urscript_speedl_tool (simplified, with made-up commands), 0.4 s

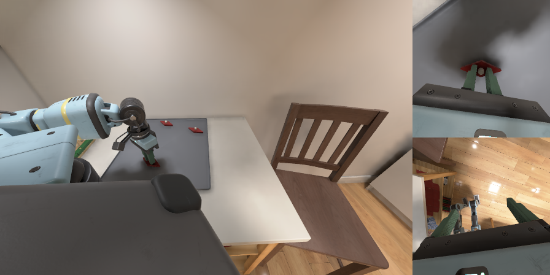R 349 153 -191, 0 100 0, 54 0 -84, 110. L -225 400 386, 0 100 0, -79 0 62, 21. Base. Head 57 37. Camera 429, 0 60 80, 100 0 0

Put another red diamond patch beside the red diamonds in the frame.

right: speedl(in_tool([0.000, 0.000, 0.000, 0.00, 0.00, 0.00]), a=5)
right: rq_move(0)
left: speedl(in_tool([0.000, 0.000, -0.009, 0.00, 0.00, 0.00]), a=5)
left: rq_move(255)
set_base([0.000, 0.000, 0.000])
set_head([0.00, 0.00])
